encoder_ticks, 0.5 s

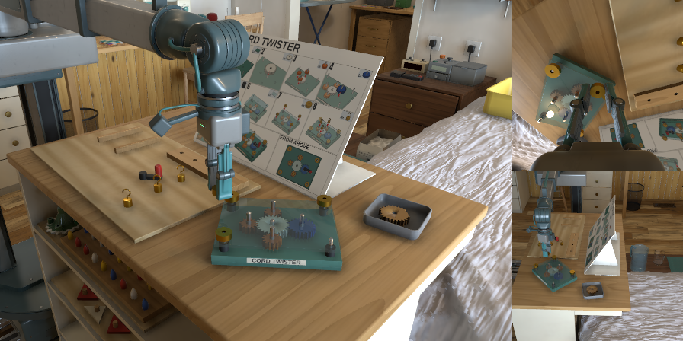R joints -2 87 181 181 0 -87 -68, 870 32 87, 0 0 -100, -94 34 0, 25. Torso joints 675. Base. Camera 1342 -390 430, -61 66 -44, 73 69 2
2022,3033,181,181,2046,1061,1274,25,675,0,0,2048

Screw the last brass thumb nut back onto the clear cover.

2001,3040,248,248,2048,1056,495,0,675,0,0,2048
